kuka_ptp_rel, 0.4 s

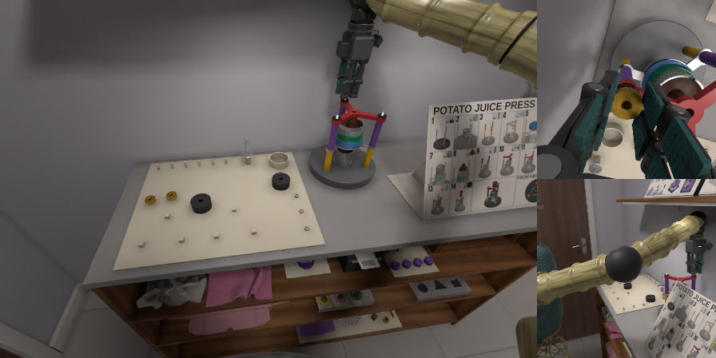R joints 115 40 78 77 -72 -99 -60, 852 -277 243, -1 0 -100, -99 -12 1, 26. Torso joints 510. Base. Head -3 41. Camera 135 -5 526, 75 -4 -66, -5 -100 0

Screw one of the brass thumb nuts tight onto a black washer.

PTP_REL {A1 -0.10, A2 0.09, A3 -0.16, A4 0.11, A5 -0.02, A6 0.24, A7 -0.03}
GRIP(14.0)
